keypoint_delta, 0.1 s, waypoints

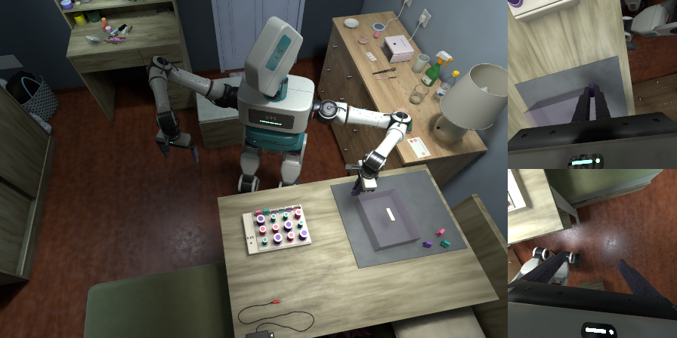R -331 1124 715, 0 100 0, -98 0 22, 128. L 455 1227 600, 1 100 0, -5 0 100, 11. Base. Camera 1375, -1 86 50, 100 1 0

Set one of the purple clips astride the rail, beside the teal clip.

R499500501501500500501501500 L427500484501500488498500510 B500500500
